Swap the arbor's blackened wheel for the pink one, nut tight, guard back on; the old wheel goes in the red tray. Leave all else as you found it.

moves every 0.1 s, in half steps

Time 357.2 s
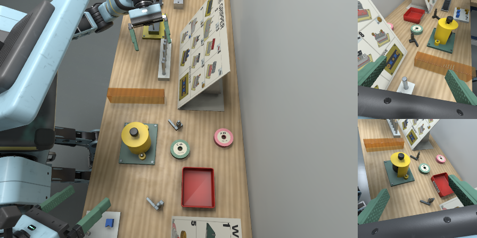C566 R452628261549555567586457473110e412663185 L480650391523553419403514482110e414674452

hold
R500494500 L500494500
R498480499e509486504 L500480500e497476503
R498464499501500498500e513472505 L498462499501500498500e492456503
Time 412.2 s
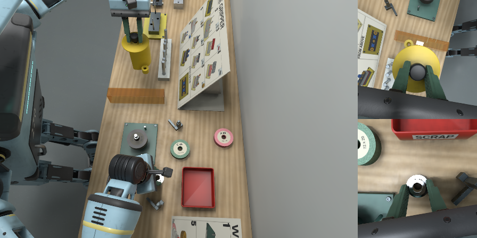C566 R486692281530595505518500402040e446638204 L466634382500594466400500501027e421620450

hold
hold
R500494500
R500476500500496500500
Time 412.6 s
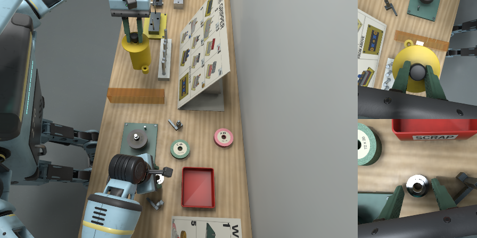C566 R486690281530595506518500402052e446638204 L466634382500594466400500501027e421620450

R499452502500490500500
R496426505500486500500
R491410516501482498500
R477420540501478498500
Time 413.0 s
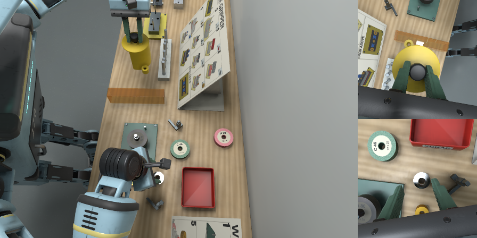C566 R485674283530595510530500405052e447632204 L466634382500594466400500501027e421620450

R465438566501476498500e540476540
R456464583500476500500e551484555
R450484592500480500500e557494573
R451496590501484498500e555502578
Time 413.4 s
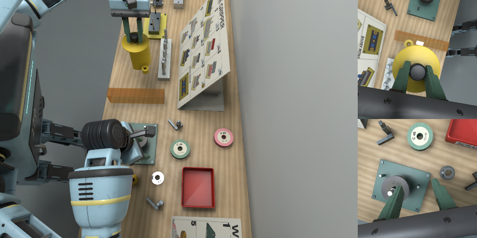C566 R474667302529595515545500411052e457629216 L466634382499594466400500501027e421620450

R454500581501486498500e547502577
R465504559500486500500
R479508537500488500500
R491508516
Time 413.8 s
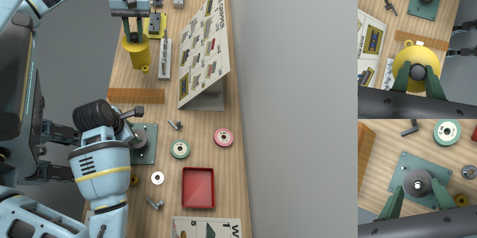C566 R467668313528595517553500415052e465630229 L466634382500594466400500501027e421620450

R499502504502498501500
R500500500
hold
R500504500500500500540
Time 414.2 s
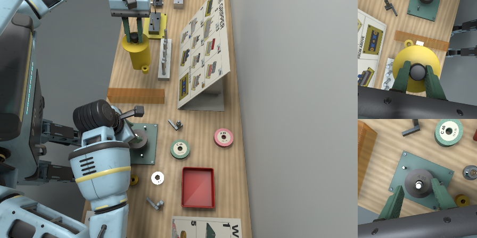C566 R467668313527595518554500416052e465630229 L466634382500594466400500501027e421620450

R500514500501500498540
R500524500501500498540
R500528500500500500528
R500532500
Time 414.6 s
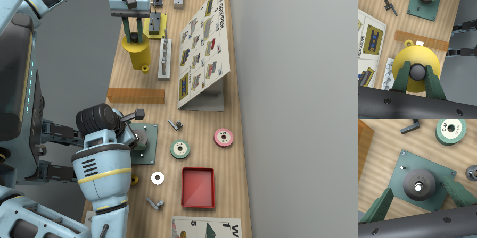C566 R468673314528594518554500416094e464633229 L466634382500594466400500501027e421620450

R500540500
R498546499
R498540499
R501528498
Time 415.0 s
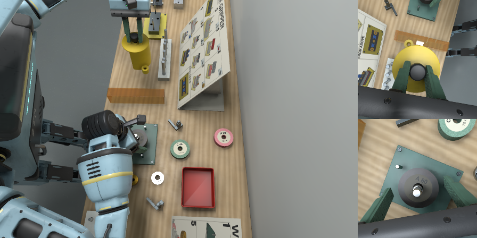C566 R467682313528594518554500416094e463639228 L466634382500594466400500501027e421620450

R501514498
R500504500
hold
hold
R500500500500500500460
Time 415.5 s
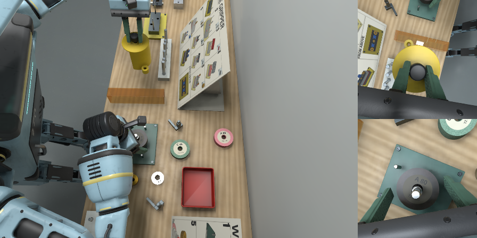C566 R468683313528594518554500416094e463640228 L466634382500594466400500501027e421620450

R500500500500500500460
R500500500500500500460
R500500500500500500460
R500496500500500500490
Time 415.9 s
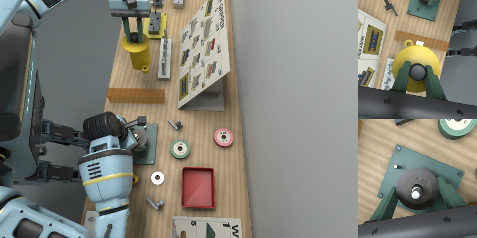C566 R468683313528594518554500416071e463640228 L466634382500594466400500501027e421620450

R500478500500500500490
R500456500500500500490e506470502
R500444500e507462503
R500440500
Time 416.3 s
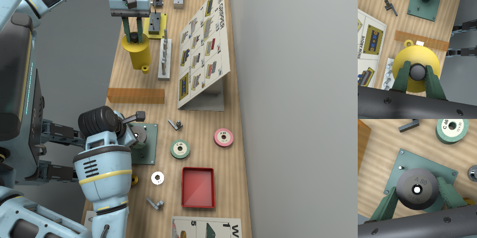C566 R468674313528594518554500416071e464634228 L466634382500594466400500501027e421619450

R500440500
R503442497
R515450489500504500500
R529460477500512500500
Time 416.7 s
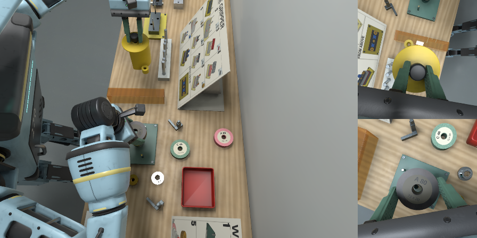C566 R470662312528594517552500414071e464628228 L466634382500594466400500501027e421620450

R550476462500524500500
R570490449500532500500
R579496439500534500500
R581498438499536497500
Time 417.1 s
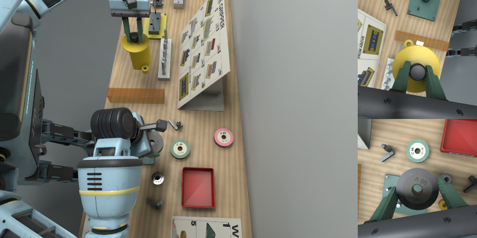C566 R486660300531595510530500405071e461627221 L466634382500594466400500501027e421620450

R581498438499536497500e484494474
R581500438500536500500e487492480
R581498438500536500500
R581498438501536498500
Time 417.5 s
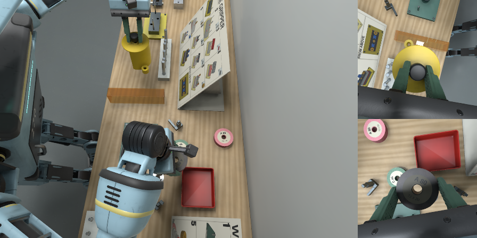C566 R504660286532595501502500400071e458626217 L466634382500594466400500501027e421619450

R579500439499536497500
R576504440498536499500
R566516449500536500500
R551534460501536498500
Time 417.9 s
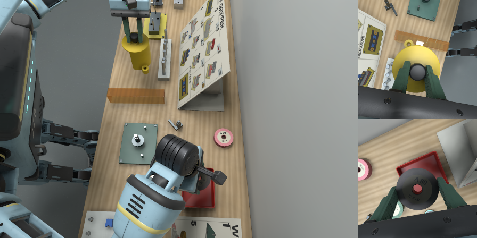C566 R520663274531595492475500403071e458626217 L466634382500594466400500501027e421620450

R531554476499534497500
R515566489498530499500
R506558496500524500500
R501540498500516500500
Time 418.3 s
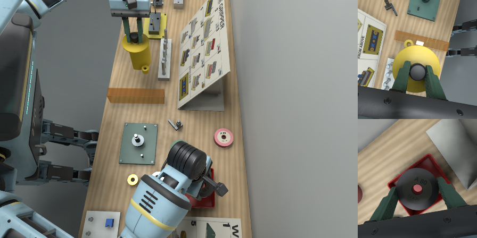C566 R523675271529594485455500411071e460632219 L466634382500594466400500501027e421620450

R497520501
hold
hold
hold
hold
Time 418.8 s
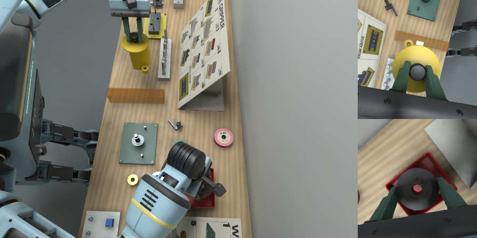C566 R523677272529594485454500411071e460633220 L466634382500594466400500501027e421620450

R501516498501502498500
R499536497
R499546497e497512497
R500544500
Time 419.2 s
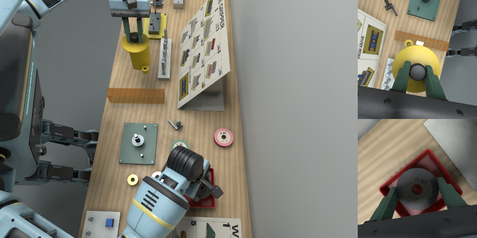C566 R523685271530594484453500412071e459635219 L466634382499594466400500501027e421620450

R500538500
R500530500
R498524499
R500520500
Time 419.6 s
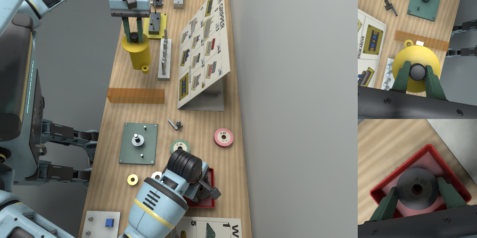C566 R523692271530594485453500412071e459638219 L466634382500594466400500501027e421620450

R500510500
hold
hold
R499504502500500500510
hold
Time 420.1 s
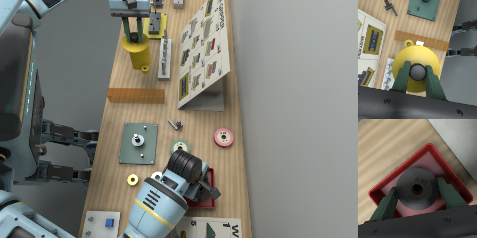C566 R523692271530594484453500412071e459638220 L466634382500594466400500501027e421620450

hold
hold
R498486499500496500500
R500464500500488500500
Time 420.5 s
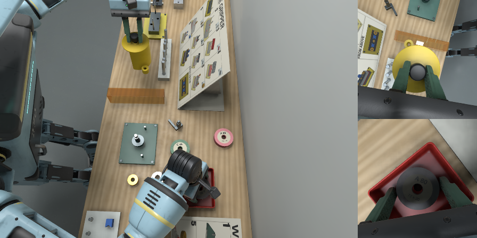C566 R523692271530594485454500411081e459638219 L466634382500594466400500501027e421620450

R503440503500480500500
R505422509500472500500
R513420522501468498500
R526434543501464498500
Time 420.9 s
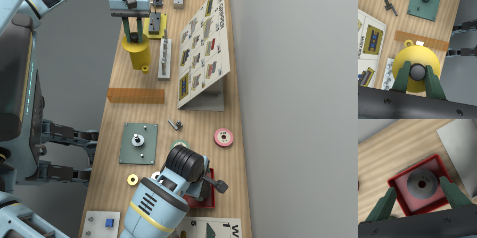C566 R525676274533594491473501404081e459632219 L466634382500594466400500501027e421620450

R537458564500464500500
R546480583500466500500
R551494592501466498500
R552498595499466497500
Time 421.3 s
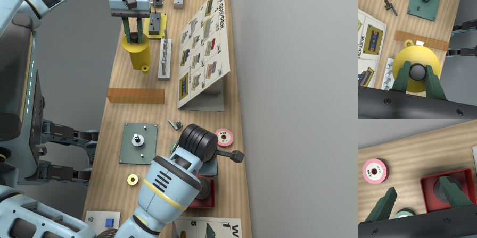C566 R534670291534594501500501400081e466630232 L466634382500594466400500501027e421620450

R551498594499468497500
R551500594501468498500
R548512584501466496500
R541526570501466496500
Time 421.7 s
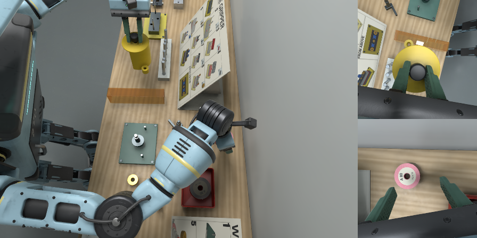C566 R545671311534594509525500403081e471629252 L466634382500594466400500501027e421620449

R526536547501472498500
R514538525501480498500
R505528509501488498500
R501512503
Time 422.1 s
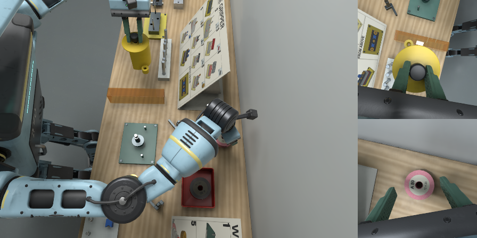C566 R548678318533593515541500409081e472632260 L466634382500594466400500501027e421620450

R500502500
hold
hold
R499510497500506500515
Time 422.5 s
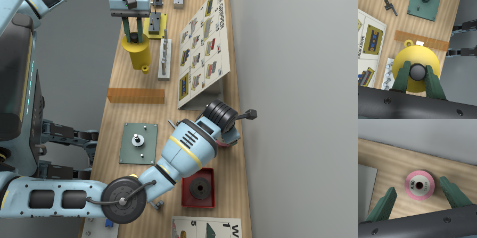C566 R548679318533593515540500408081e472632260 L466634382500594466400500501027e421620450

R499522497500512500500
R498532499500512500500
R497538501500510500500
R500542500
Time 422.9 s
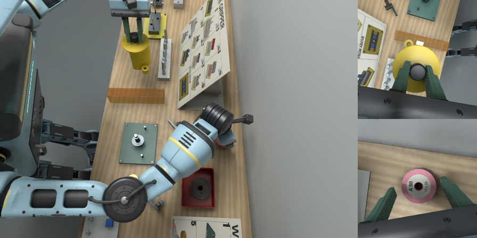C566 R548686318534593512533500405089e471635260 L466634382500594466400500501027e421620450

R500542500
R500534500
R500524500
R498512499
